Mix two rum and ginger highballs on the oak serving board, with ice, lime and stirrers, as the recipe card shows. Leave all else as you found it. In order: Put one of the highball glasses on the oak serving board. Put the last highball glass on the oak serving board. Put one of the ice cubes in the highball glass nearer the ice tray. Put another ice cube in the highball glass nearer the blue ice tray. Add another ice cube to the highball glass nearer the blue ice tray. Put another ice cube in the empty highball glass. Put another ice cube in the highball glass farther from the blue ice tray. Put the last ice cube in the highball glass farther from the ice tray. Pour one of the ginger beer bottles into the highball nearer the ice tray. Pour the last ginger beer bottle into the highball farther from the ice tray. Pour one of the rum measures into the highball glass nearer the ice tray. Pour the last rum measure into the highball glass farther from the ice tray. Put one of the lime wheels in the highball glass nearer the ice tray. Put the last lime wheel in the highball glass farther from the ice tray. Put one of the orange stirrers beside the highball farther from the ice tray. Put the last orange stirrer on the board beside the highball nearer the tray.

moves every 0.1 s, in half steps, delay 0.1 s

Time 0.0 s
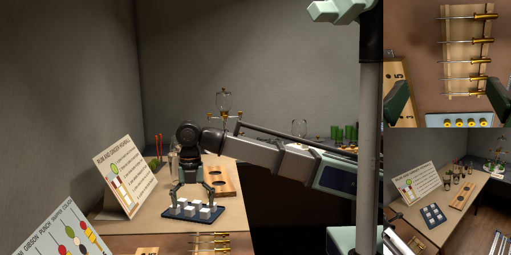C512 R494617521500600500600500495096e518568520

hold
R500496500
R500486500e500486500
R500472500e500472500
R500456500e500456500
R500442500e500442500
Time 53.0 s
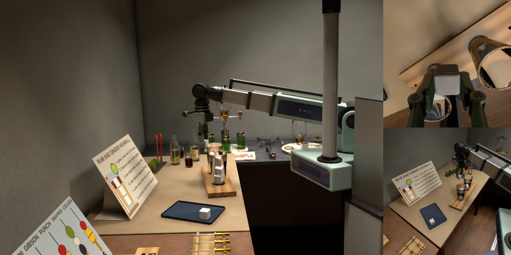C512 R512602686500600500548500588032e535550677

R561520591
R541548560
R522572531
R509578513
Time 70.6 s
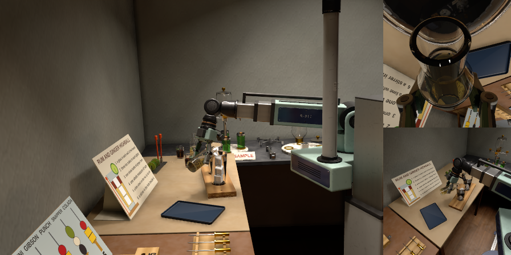C512 R503614640469589466573500432051e546566654

R500484500482500518500
R502482501482500518500
R501482502482500518500
R501480502483500516500
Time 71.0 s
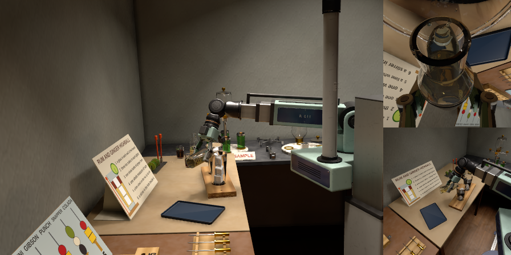C512 R503612640460581457573500432051e550568658

R501480502483500516500
R503480503483500516500
R505480504483500516500
R505478504482500518500
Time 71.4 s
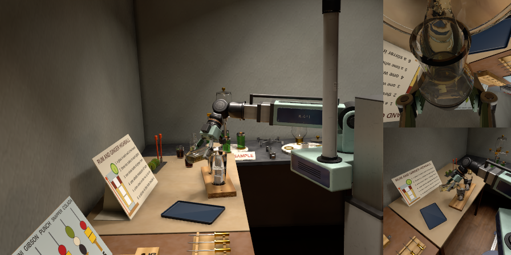C512 R503608640453572449573500432051e554569662

R505478506482500518500
R505480506483500516500
R505480506481500515500
R507480506481500515500
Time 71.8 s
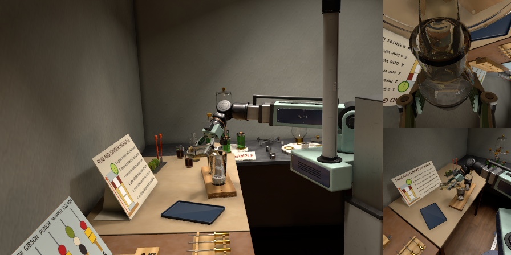C512 R504605641447563443573500432051e558571665

R507478506480500519500
R508476509479500521500
R509474511477500522500
R509474511474500524500
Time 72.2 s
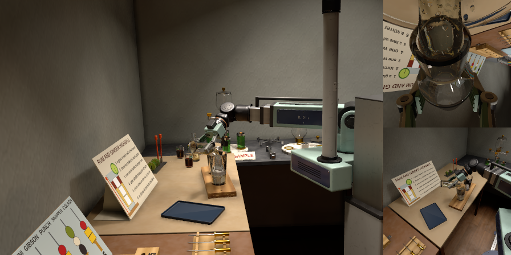C512 R505602642441551437573500432051e562574669

R509476511477500522500
R508480509480500519500
R505486506486500513500
R503492503
